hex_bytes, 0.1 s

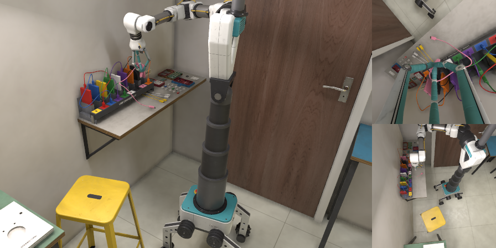R -219 676 1681, 9 96 25, -99 6 15, 0, tips 0 -4 201, 3 4 200, -5 5 201. Base. Camera 1737, 2 52 85, 100 -4 0

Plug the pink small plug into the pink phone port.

6EE7C081F8177D7818F1D800800800800800800800800800800800800
